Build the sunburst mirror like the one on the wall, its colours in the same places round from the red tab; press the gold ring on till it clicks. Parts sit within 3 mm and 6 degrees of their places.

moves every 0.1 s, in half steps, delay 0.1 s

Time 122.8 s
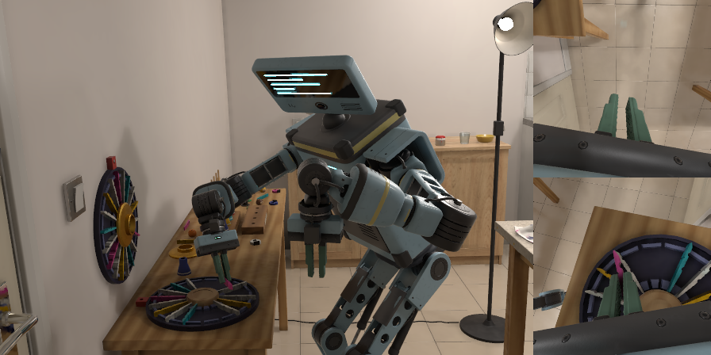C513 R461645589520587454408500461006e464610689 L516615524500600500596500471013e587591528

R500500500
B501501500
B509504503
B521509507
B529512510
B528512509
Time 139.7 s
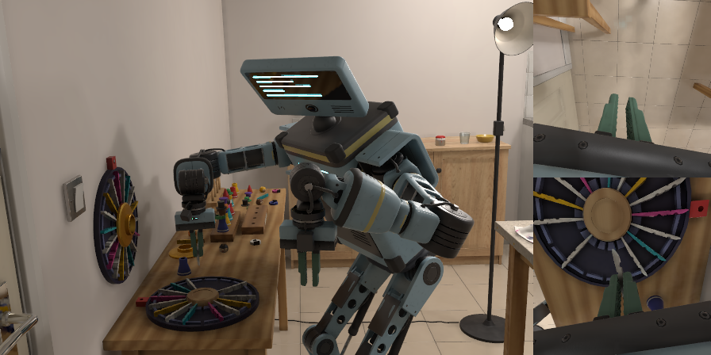C513 R440639622501600493400500493006e441589702 L512615513500600500597500474013e582591519

R511522386463500498500
R512524387470500499500
R511530390482500500500
R511538395491500500500
R509544404
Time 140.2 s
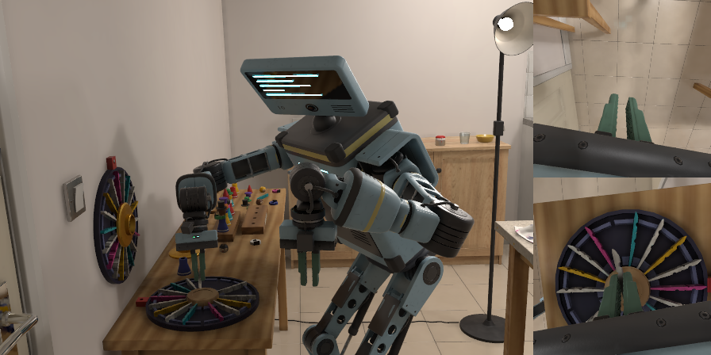C513 R444647588504594467400501492006e450597680 L512615513500600500597500474013e582591519

R505542431
R502538459
R498522483
R498508496
hold
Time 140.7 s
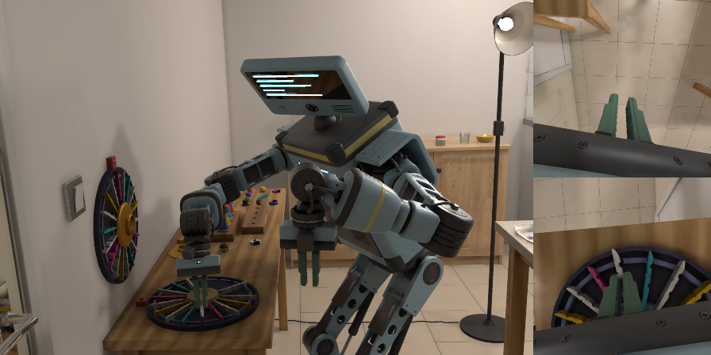C513 R445656575503594466400501492006e457600669 L512615513500600500597500474013e582591519

hold
R499508503499500503500
R501518506
R499522507
R498520505
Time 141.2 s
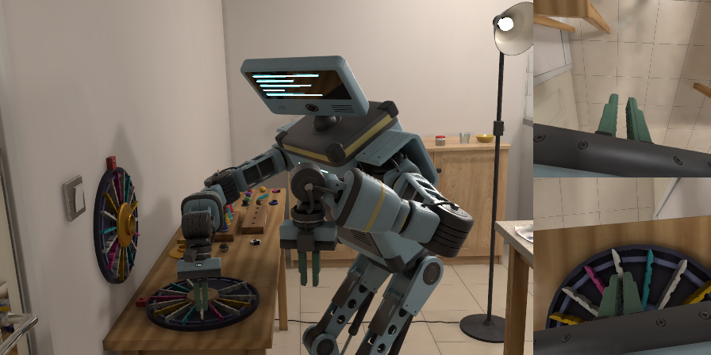C513 R445659576502594466400499492006e457602670 L512615513500600500597500474013e583591519

R499518503
R501516502
R500510500
R500506500
hold
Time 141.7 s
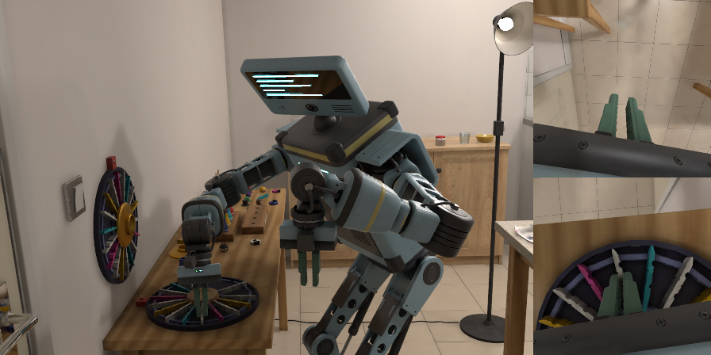C513 R445662576502594466400499492006e457604670 L512615513500600500597500474013e583591519

hold
hold
R500500500500500500510
R500500500500500500507
hold
hold
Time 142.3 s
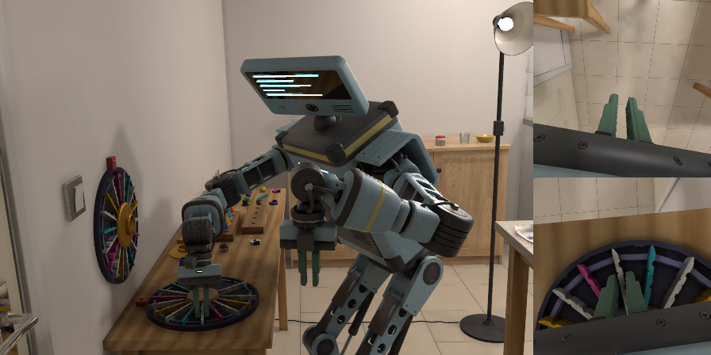C513 R445662576502594466400499492013e457604670 L512615513500600500597500474013e583591519

R499490503
R500470504
R498444514501500502504
R499418525
R497406539501502502500
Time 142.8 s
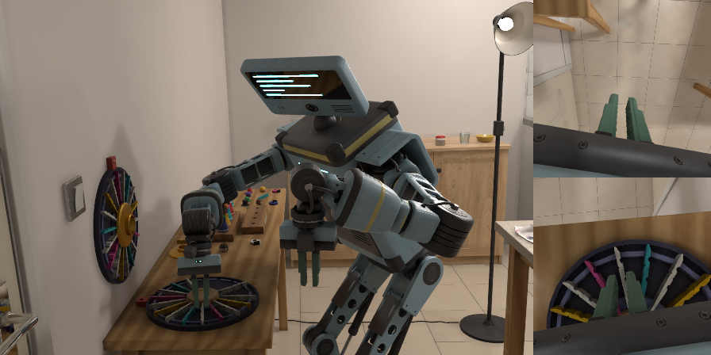C513 R445651579501594466400498492017e453598674 L512615513500600500597500474013e583591519

R497408553504502503500
R495418567504502503500
R494426579504502503500
R493438588504504505500
R494446594504504505500
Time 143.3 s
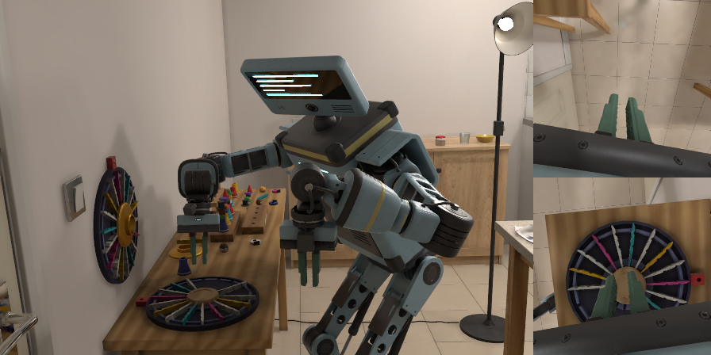C513 R443629598497595468400495495017e444588691 L512615513500600500597500474013e583591519

R494454598506502504500
R492462604506502504500
R493468605506504504500
R492474608506504504500
R492480608504502505500
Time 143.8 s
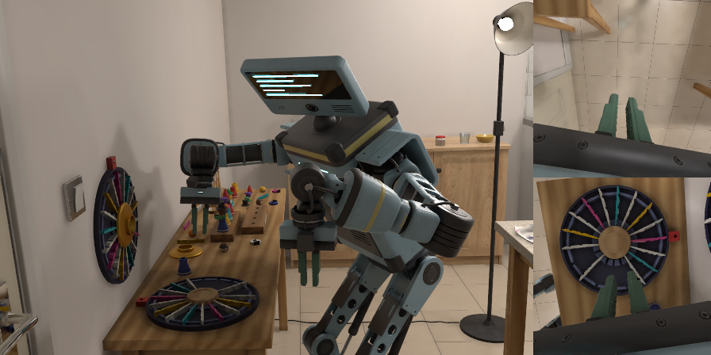C513 R442620623492596472400491498017e440583710 L512615513500600500597500474013e583591519

R492482608504504505500e508484599
R492486608507504505500
R493490610507504505500
R493494610506504504500
R491494611507504505500
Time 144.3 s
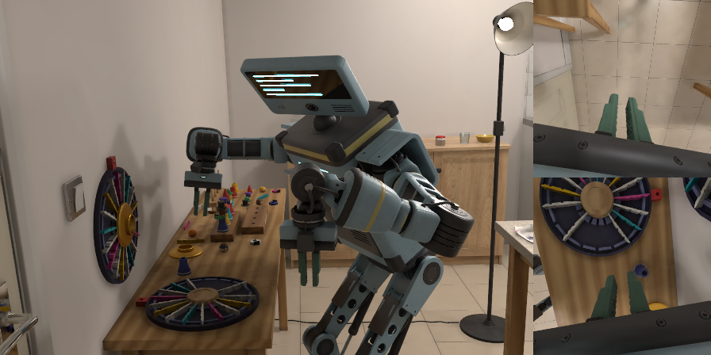C513 R439615655485596477401485501017e444580742 L512615513500600500597500474013e583591519

R493494610507502505500
R493498610507502505500
R492500608507504505500
R493500610507504505500
R493500610505504506500
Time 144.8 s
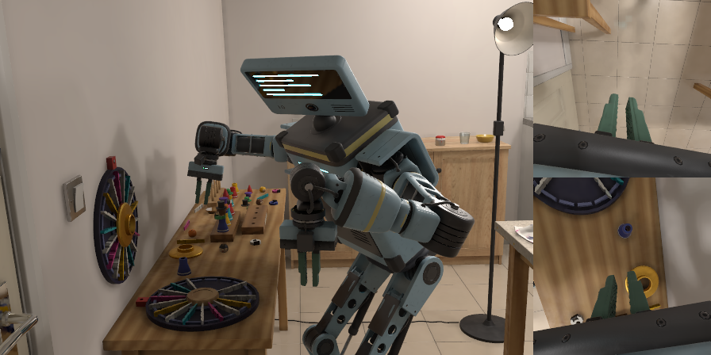C513 R437615685479596484402479503017e458580768 L512615513500600500597500474013e583591519

R492500608505504506500
R490502609507502505500
R490504609507502505500
R490508609505504506500
R489510610505504506500e594494552
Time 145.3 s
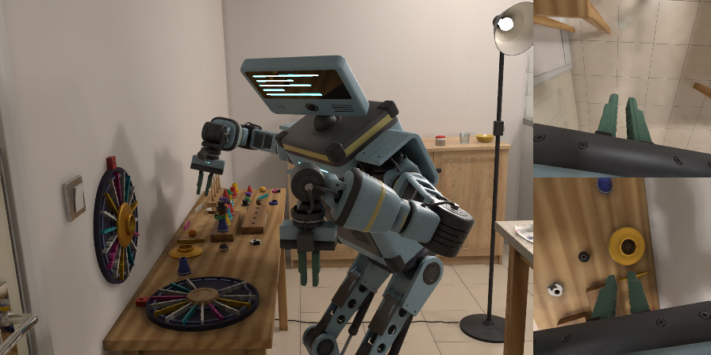C513 R435616715473596489404473505017e483578789 L512615513500600500597500474013e583591519

R488512608507502505500e591498541
R487514606504502505500e589496533
R485518607504504505500e584498526
R483524608505504506500
R482528604507502505500
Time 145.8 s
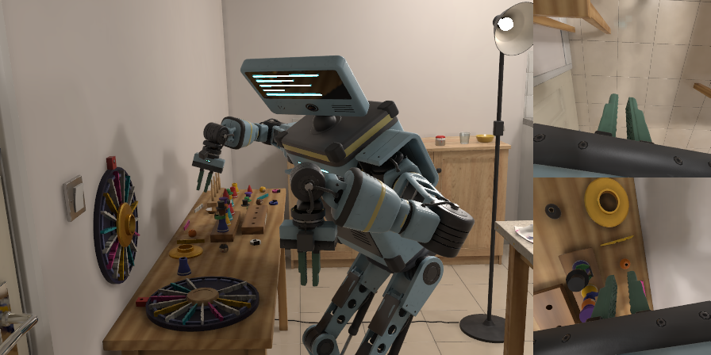C513 R431620745468594494405468506017e506577798 L512615513500600500597500474013e583591519

R480534601506502504500
R476540598504502505500e540500505
R475548594504502505500e529506504
R470558585504502505500
R466568576504502505500
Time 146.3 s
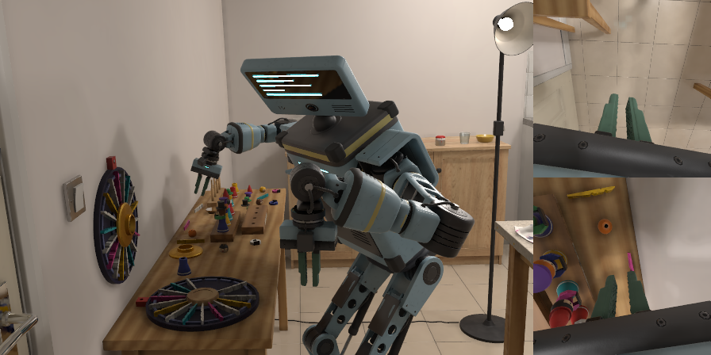C513 R424632771464593499407464506017e515577799 L512615513500600500597500474013e583590519

R463578562504502505500
R461584548504502505500
R464578531e464512495
R473562513
R483536502501500502500
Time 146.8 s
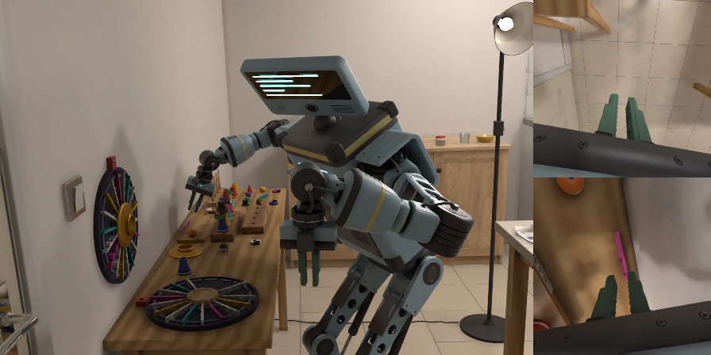C513 R415653782462592502408462506017e507579798 L512616513500600500597499474013e582591519

R493514499
hold
R500500500
hold
R496508500
R487524502501502502500
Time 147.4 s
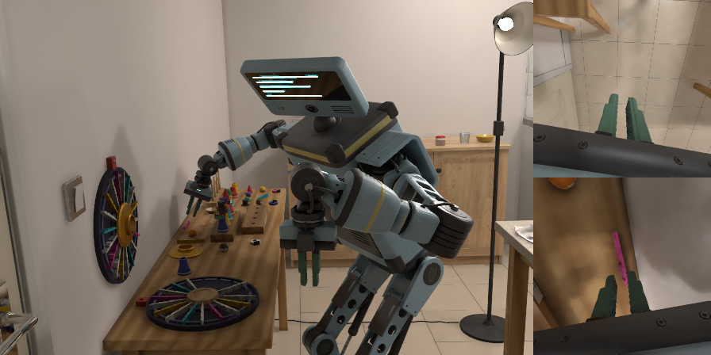C513 R414655782461592502408461505017e505579798 L512615513500600500597500474013e582591519

R482534504
R481536502501500502500
R487530502
R492518502
R496508500
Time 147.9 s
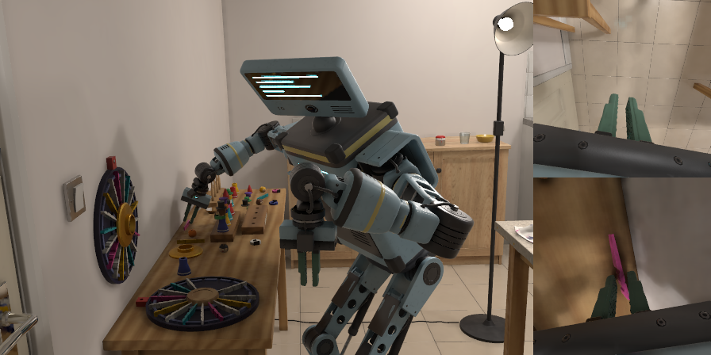C513 R410663783460592503409460506017e500580796 L512615513500600500597500474013e582591519

R497504499
hold
hold
R500498500500500500483
hold
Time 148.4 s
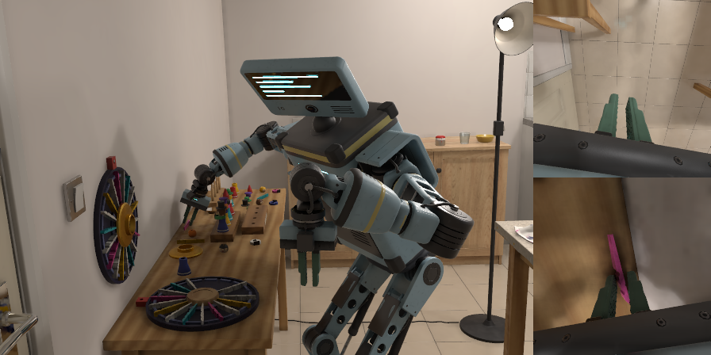C513 R409664783460592503409460506017e499580796 L512615513500600500597500474013e582591519

hold
hold
hold
hold
hold
R500502500
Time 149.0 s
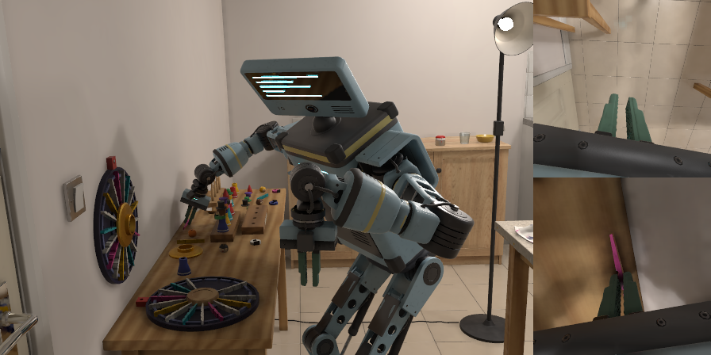C513 R409663783460592503409460506006e499580796 L512615513500600500597500474013e582591519

R502492499
R506472499
R511444495500502500500
R518416487499504498500e540496510
R523404473500506496500e535498508
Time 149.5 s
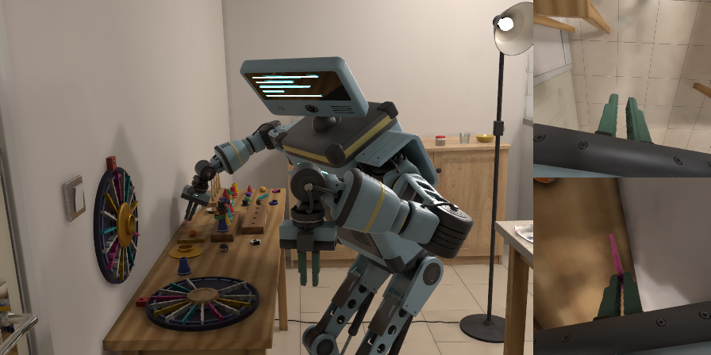C513 R411655782460592503409460506006e505579797 L512615513500600500597500474013e582591519

R521406456499506494500e522496505
R518420436499506494500e500494500
R515438417499508494500e478500495
R514454404499508494500e460504490
R510468397499508494500
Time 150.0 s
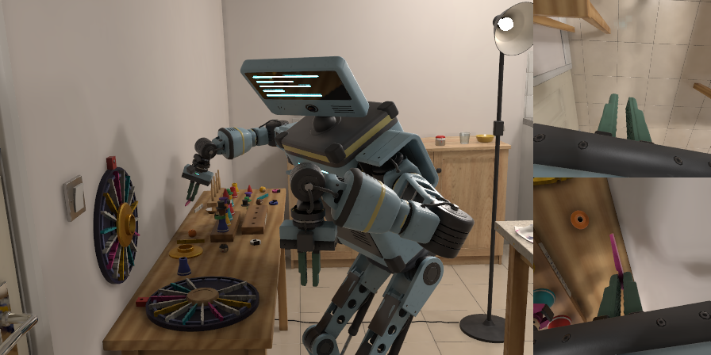C513 R417633766465593505407464513006e503578797 L512615513500600500597500474013e582591519

R509482394498508492500
R508494392498510492500
R508500392498510492500
R507500390498510492500
R510500391498510492500
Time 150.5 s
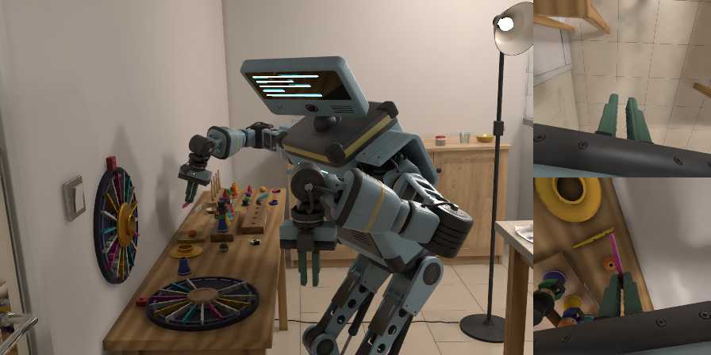C513 R419629737472596507407471521006e483580789 L512615513500600500597500474013e582591519

R514500391498510492500
R517502392497510493500e419500442
R519502393497512493500e425500436
R522498394497512493500e426504429
R527502394496512491500e430506425
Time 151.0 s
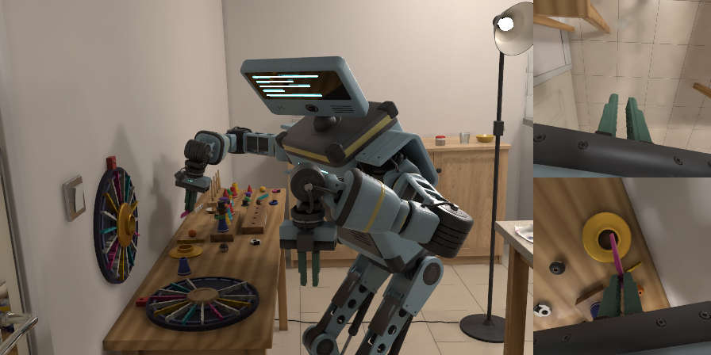C513 R424629707479598507408478531006e461581772 L512615513500600500597500474013e583591519

R529500395497510493500e436504418
R531498394497510493500
R536502396497512493500
R539502397497512493500
R542500398497510493500
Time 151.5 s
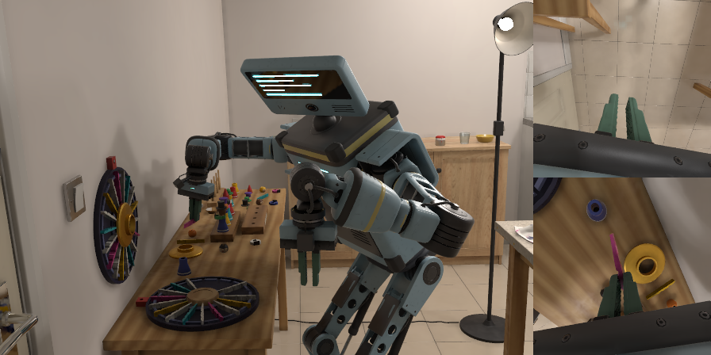C513 R433630679487599506410486542006e446583749 L512615513500600500597500474013e582591519

R544500399497510493500e466500403
R548502401497510493500e474498404
R548502401495508494500
R549508403496508495500
R549518403496508495500
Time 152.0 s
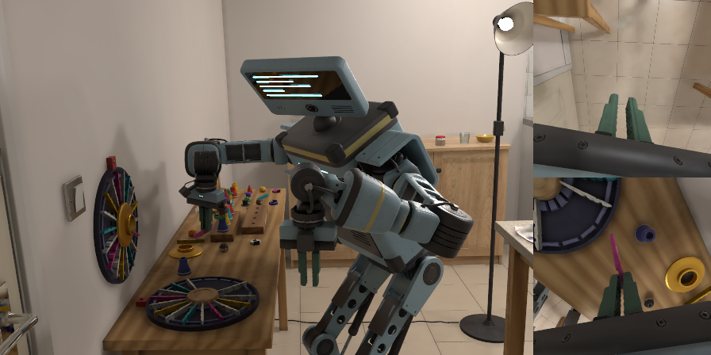C513 R445630651494600504414493550006e440584722 L512615513500600500597500474013e582591519

R546530407496508495500
R544546412496508495500
R538564426496508495500
R529582444497506495500
R518582463496504497500
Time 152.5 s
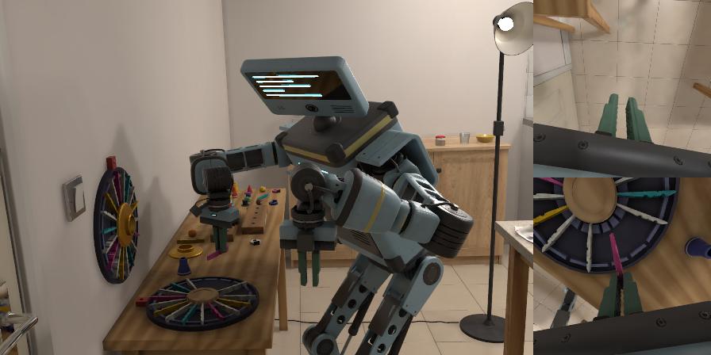C513 R457643628499600501418498556006e442594701 L512615513500600500597500474013e582591519

R509566482497504499500
R502540495
R500516500
hold
hold
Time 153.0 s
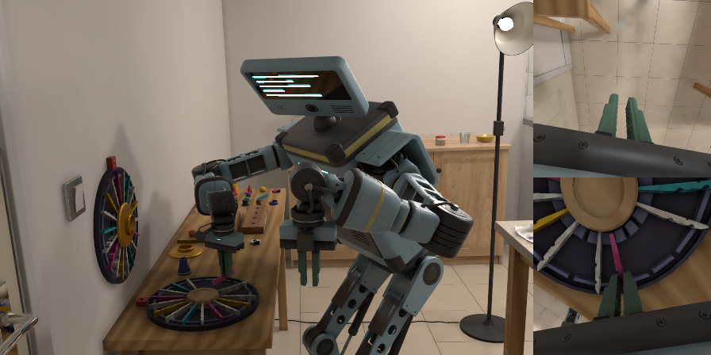C513 R459655625500600501419500558006e443599700 L512615513500600500597500474013e582591519

R500508500e499496503
R499516498498498501500
R498520496
R498520496
R499518498
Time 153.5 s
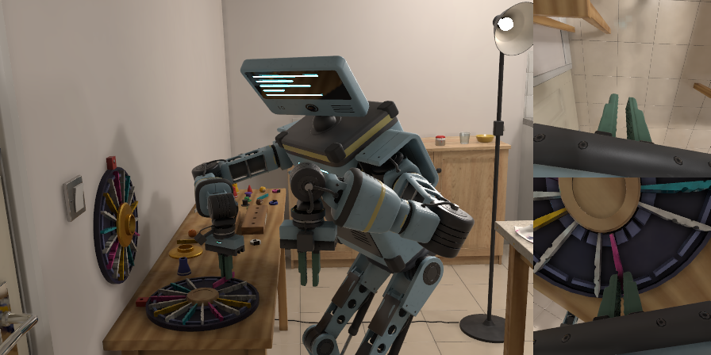C513 R459658624500600500418500558006e444600699 L512615513500600500597500474013e582591519

R500516500
R500510500
R500506500
hold
hold
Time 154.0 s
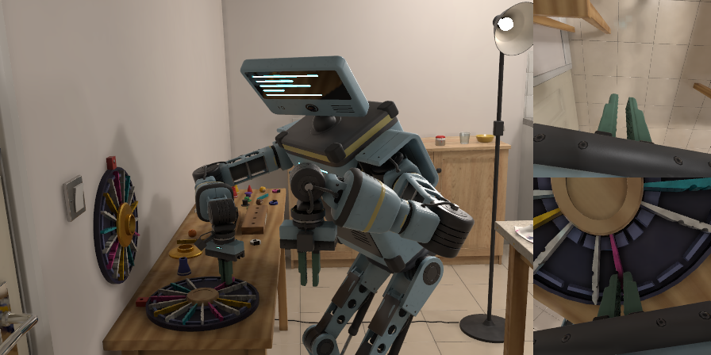C513 R458661624500600500418500558006e444601699 L512615513500600500597500474013e582591519

hold
R500500500500500500510
R500500500500500500507
hold
hold
R500488500
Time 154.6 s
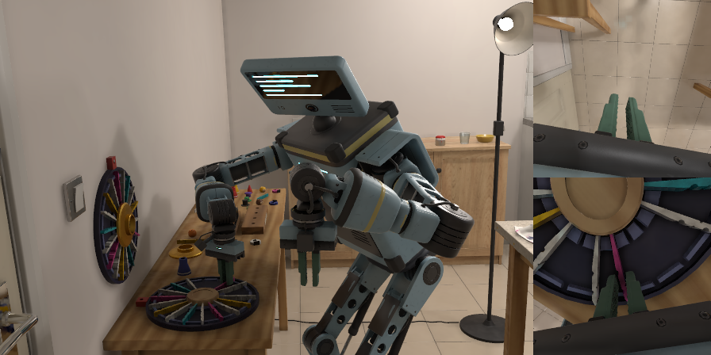C513 R458661624500600500418500558013e444601699 L512615513500600500597500474013e582591519

R500470500
R498442505500500500511
R496414515
R495404531
R493412554502500499500
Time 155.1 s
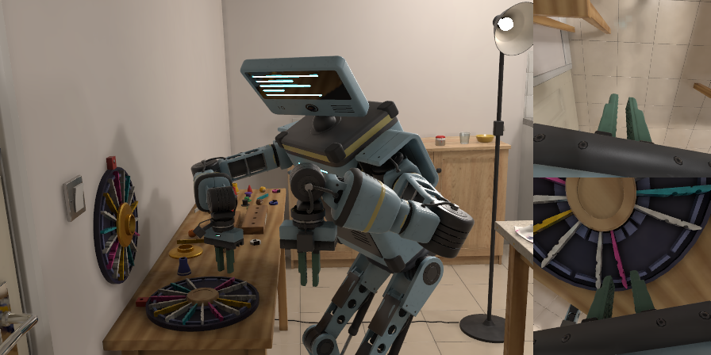C513 R458649626499600499418500558024e442595701 L512615513500600500597500474013e582591519

R490428576
R486444591
R483460599
R484472605502498499500
R485484607e515484610
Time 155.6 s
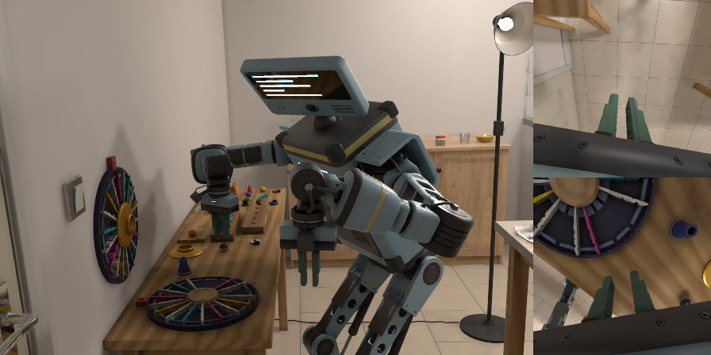C513 R455630649499600500418500557024e440586727 L512615513500600500597500474013e583591519

R483490608
R486492609504500498500
R489492610
R492492608
R495492609
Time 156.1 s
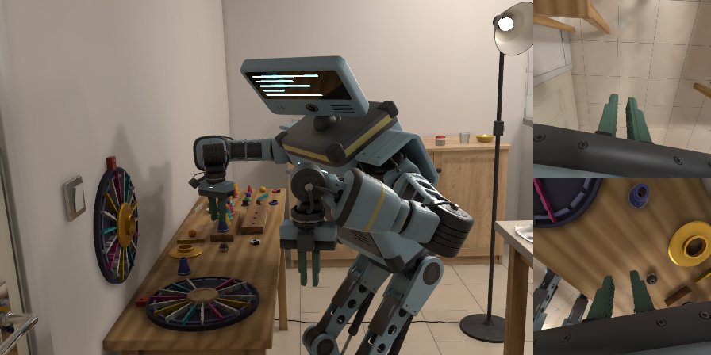C513 R451627679500600501418499557024e450584757 L512615513500600500597500474013e583591519

R498490610502500499500
R499490609
R501490608
R504488609503500501500
R506488608504498500500
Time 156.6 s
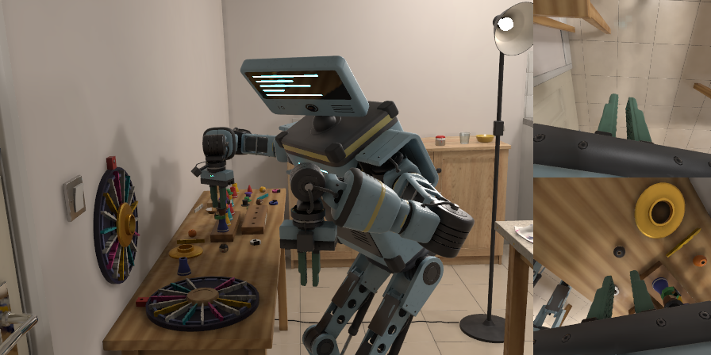C513 R451625708500600502418499557024e473580783 L512615513500600500597500474013e583591519

R508488609
R510486608
R510486608e607492542
R512486608502500499500e602502533
R515486608
